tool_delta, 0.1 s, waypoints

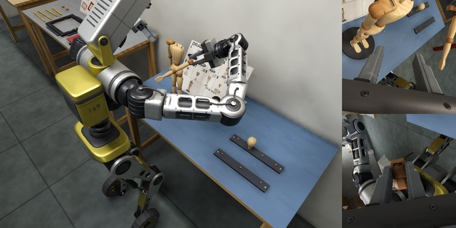R 90 583 891, -76 56 34, 45 82 -35, 21. L -96 576 1061, 65 67 -37, -5 -45 -89, 45. Base. Camera 979, -1 72 70, 100 1 0

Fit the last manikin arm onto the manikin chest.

R519478502485499457479 L467422472514496512500 B500500500
